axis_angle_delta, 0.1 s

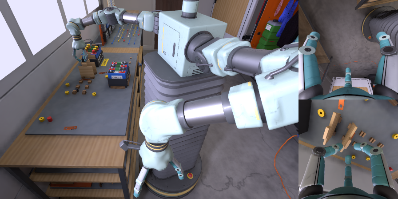R 521 -601 184, 0 0 -100, 35 94 0, 34, tips 0 -25 147, 22 13 147, -22 13 147. L 334 418 235, 0 0 -100, 0 -100 0, 142, tips 0 82 147, 71 -41 147, -71 -41 147. Base. Camera 438 640 729, -27 -72 -64, -94 34 1

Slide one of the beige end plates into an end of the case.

right position: 0.0 0.0 -0.2; rotation: -0.69 -0.72 -0.10 0.2; gripper: 3.3; thumb: 0.0 0.0 0.0; index: 0.0 0.0 0.0; middle: 0.1 0.0 0.0
left position: 0.0 0.0 0.0; rotation: 0.88 0.47 0.01 0.1
base: 0.0 0.0 0.0
